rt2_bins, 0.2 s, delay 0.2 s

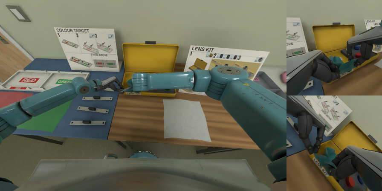R 514 43 91, 7 3 -100, 99 13 8, 0, tips 15 35 124, 21 49 125, 4 52 125. L 512 128 89, -7 -64 -77, -98 18 -6, 0, tips 13 -37 125, 21 -48 125, 4 -49 124. Base. Head 0 55. Camera 139 0 556, 57 0 -82, 0 -100 0

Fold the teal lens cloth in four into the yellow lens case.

0 146 127 126 130 138 131 254 128 128 128 128 128 128 128 128 128 148 127 127 138 133 119 255 128 126 127 128 129 128 128 128 128 128 128 128 128 128
